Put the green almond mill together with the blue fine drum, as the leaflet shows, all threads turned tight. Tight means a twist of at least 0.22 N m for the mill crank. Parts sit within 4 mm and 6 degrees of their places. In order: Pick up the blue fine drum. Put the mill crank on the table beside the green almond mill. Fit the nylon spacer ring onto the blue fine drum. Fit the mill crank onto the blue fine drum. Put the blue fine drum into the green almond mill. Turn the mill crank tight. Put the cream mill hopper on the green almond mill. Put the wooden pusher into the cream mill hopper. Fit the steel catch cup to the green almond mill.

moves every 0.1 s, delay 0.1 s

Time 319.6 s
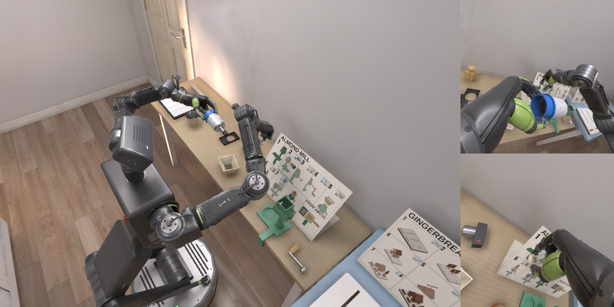C548 R534717465497600495588505548010t512529624i516564625m506545562r490543555l478542551e521695384 L477694478550538422420487442045t515485624i523424625m506426625r490457556l478458551e368710517

R509462454511510512500t507524492i504476491 L520521485497500505500
R511470449511510513500t504523492i504477491e514496452 L523524483496499506500
R512479445511510514500i504478492e512498445 L526527482495499506500
R513484442512510515500t502522493e510506443 L527528481495500506500
R513490441512509515500t501522493i503479492e506512442 L527529481495500506500
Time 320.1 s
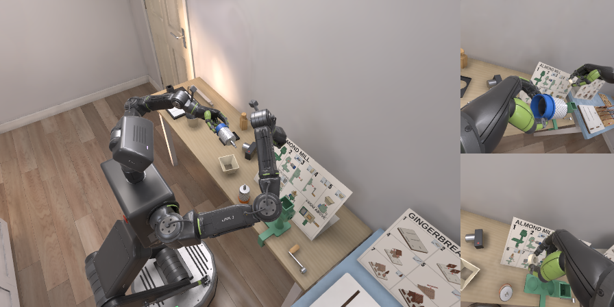C548 R539701438475595519593518533010t515529624i517564626m506545562r490543555l478542551e528692356 L490708469546537419422474443045t514485624i524424625m506426625r490457556l478458551e383714519

R514492440511509515500e502515444 L527529481495499505500t505466491
R516494440511508516500e498519447 L527530480494499505500
R517495441511507517500e493516448 L527529479494499505500
R519499442512506517500t502521493e490517451 L527530479494499506500
R520504443512505517500e487519454 L526529478494500506500
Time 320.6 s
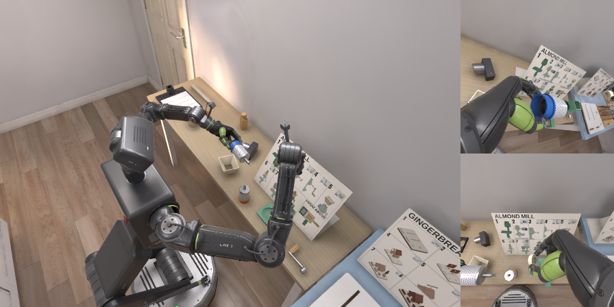C548 R547698407454577543589538526011t515529624i515564625m506545562r490543555l478542551e526701326 L505724458544532416426459446045t515485624i524424625m506426625r490457556l478458551e400722517

R521515448512504517500e484520457 L524530477494500505500
R521528454512502516500 L523531476493499505500
R519539462510501514500t502518494i503482494 L522531476493499505500
R516546470509500512500t501516495i502484495 L519528477494500505500
R514553477508500511500t502518494i503482494 L515526479495500505500
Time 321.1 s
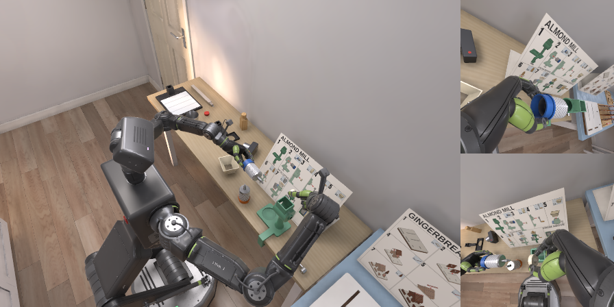C548 R558714384437551559576556533011t515528624i515564625m506545562r490543555l478542551e516712306 L518741445540526412431446452045t515485624i524424625m506426625r490457556l478458551e416731510

R512556482506499509500t501517495i502484495 L512521482496500504500e517510489
R510557486505499508500t501519494i503481493 L509518484497500503500e514508490
R508555490504499507500t502522493i504478492 L507516487497499502500e512507491
R507551492504499505500t502523492 L506514488497499502500e510509491
R505544494503499504500i504477491 L504512489498500502500
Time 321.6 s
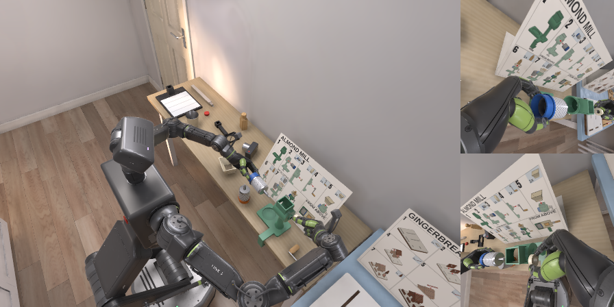C548 R564743377430535562567563541011t514529624i516564625m506545562r490543555l478542551e513720303 L524752436539523411435439455045t515485624i524424625m506426625r490457556l478458551e423736505

R504535495502499504500 L504511490498500502500
R502523496 L503509491
R500513498501500501500 L501507493499500501500
R499505500t501516496i503484495 L500504496
R499501500t501510498i502490497 L500501498499500500500
